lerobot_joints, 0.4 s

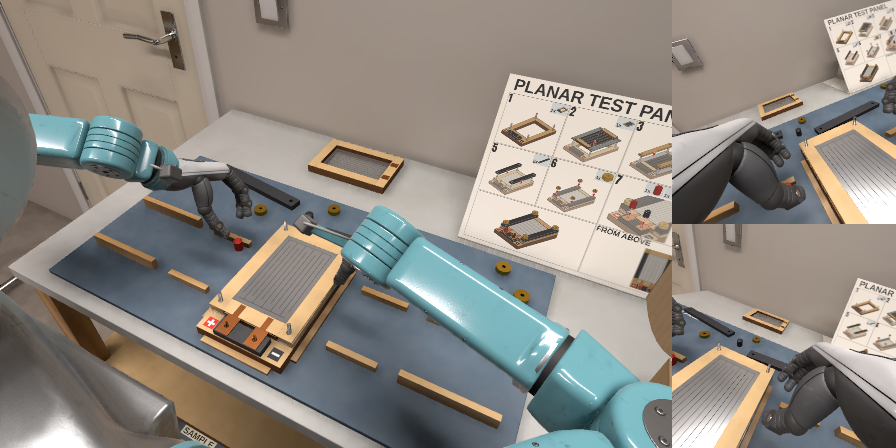R joints 86 50 -82 124 48 -65 91, 503 -106 93, 1 41 -91, 100 -5 -2, 41, tips 15 18 124, 21 77 126, 4 72 125. L joints 90 52 -88 123 50 -60 91, 506 113 93, 0 -43 -90, -100 -4 2, 40, tips 15 -19 125, 21 -75 125, 4 -72 125. Torso joints 266. Base. Camera 64 -313 614, 66 35 -67, 47 -88 0
{"right_j1.pos": 85.6, "right_j2.pos": 49.6, "right_j3.pos": -82.0, "right_j4.pos": 123.8, "right_j5.pos": 48.0, "right_j6.pos": -65.4, "right_j7.pos": 91.5, "right_grip.pos": 43, "right_thumb_x.pos": 15.2, "right_thumb_y.pos": 17.9, "right_thumb_z.pos": 124.4, "right_index_x.pos": 21.2, "right_index_y.pos": 77.0, "right_index_z.pos": 125.8, "right_middle_x.pos": 4.0, "right_middle_y.pos": 71.6, "right_middle_z.pos": 124.8, "left_j1.pos": 90.2, "left_j2.pos": 51.8, "left_j3.pos": -87.6, "left_j4.pos": 123.1, "left_j5.pos": 50.0, "left_j6.pos": -59.6, "left_j7.pos": 91.5, "left_grip.pos": 41, "left_thumb_x.pos": 14.7, "left_thumb_y.pos": -18.7, "left_thumb_z.pos": 124.8, "left_index_x.pos": 20.7, "left_index_y.pos": -74.5, "left_index_z.pos": 125.4, "left_middle_x.pos": 4.5, "left_middle_y.pos": -72.1, "left_middle_z.pos": 125.1, "t1.pos": 266.3, "forward.pos": 0.0, "left.pos": 0.0, "turn_left.pos": 0.0}

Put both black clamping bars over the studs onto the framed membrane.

{"right_j1.pos": 94.2, "right_j2.pos": 31.4, "right_j3.pos": -86.9, "right_j4.pos": 95.6, "right_j5.pos": 53.9, "right_j6.pos": -70.6, "right_j7.pos": 69.0, "right_grip.pos": 39, "right_thumb_x.pos": 15.5, "right_thumb_y.pos": 20.0, "right_thumb_z.pos": 124.7, "right_index_x.pos": 21.1, "right_index_y.pos": 73.9, "right_index_z.pos": 125.4, "right_middle_x.pos": 4.1, "right_middle_y.pos": 73.5, "right_middle_z.pos": 125.5, "left_j1.pos": 97.2, "left_j2.pos": 42.7, "left_j3.pos": -91.2, "left_j4.pos": 95.9, "left_j5.pos": 63.1, "left_j6.pos": -57.4, "left_j7.pos": 60.2, "left_grip.pos": 39, "left_thumb_x.pos": 14.9, "left_thumb_y.pos": -20.5, "left_thumb_z.pos": 124.3, "left_index_x.pos": 20.7, "left_index_y.pos": -73.1, "left_index_z.pos": 125.2, "left_middle_x.pos": 4.0, "left_middle_y.pos": -72.8, "left_middle_z.pos": 125.0, "t1.pos": 267.3, "forward.pos": 0.0, "left.pos": 0.0, "turn_left.pos": 0.0}
